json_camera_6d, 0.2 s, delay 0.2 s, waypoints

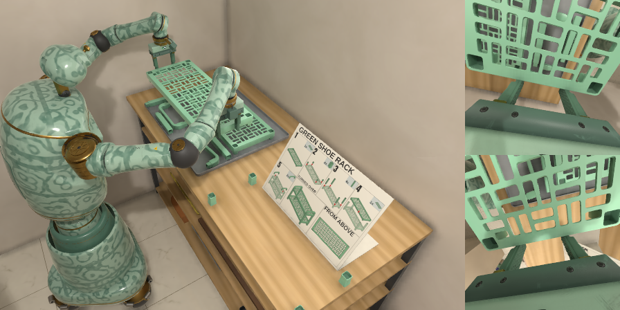R -17 -90 1282, 2 74 67, 85 -37 38, 70. L -311 -407 1624, 1 72 69, -84 38 -38, 70. Base. Camera 1825, -1 -73 -68
{"right": {"position": [-0.017, -0.090, 1.282], "rotation": [-0.533, -0.557, 0.636, 0.846, -0.370, 0.385], "gripper": 0.070}, "left": {"position": [-0.311, -0.407, 1.624], "rotation": [0.537, 0.582, -0.610, -0.844, 0.375, -0.384], "gripper": 0.070}, "base": [0.000, 0.000, 0.000]}

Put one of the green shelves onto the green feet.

{"right": {"position": [-0.026, -0.097, 1.289], "rotation": [-0.536, -0.569, 0.624, 0.844, -0.374, 0.384], "gripper": 0.070}, "left": {"position": [-0.306, -0.400, 1.614], "rotation": [0.546, 0.562, -0.621, -0.837, 0.385, -0.389], "gripper": 0.070}, "base": [0.000, -0.015, 0.000]}
